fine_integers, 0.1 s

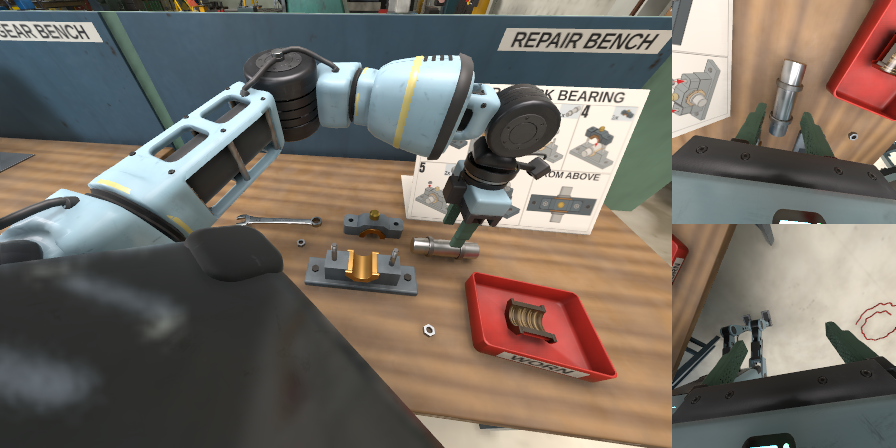R 310 -381 255, 0 0 -100, 0 -100 0, 110. L 552 110 77, 1 0 -100, -77 -64 -1, 49. Base. Head 46 47. Camera 185 58 404, 47 50 -73, 72 -69 0
30964,-38091,25518,31408,7,13,11000,55180,10958,7715,-28412,13303,-82,4891,0,0,0,8082,8154

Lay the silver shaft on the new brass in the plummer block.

30965,-38092,25517,31409,7,13,11000,55039,10955,7115,-28412,13301,-81,4491,5,-9,-4,8080,8154
